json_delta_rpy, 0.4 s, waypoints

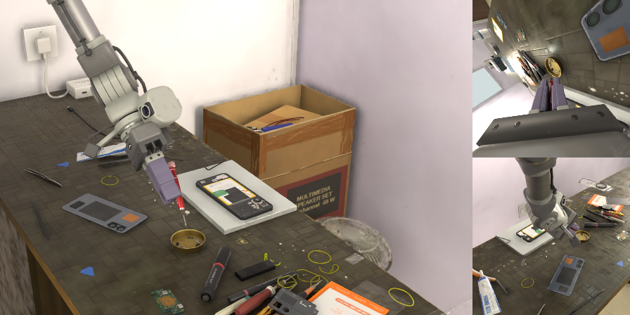R 489 -216 73, -1 -74 -67, 24 65 -72, 10. Camera -110 -1078 667, 59 67 -45, 76 -65 1

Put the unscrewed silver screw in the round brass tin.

{"arm": {"position": {"x": -4.3, "y": -9.9, "z": -9.6}, "grip": 0.02}}
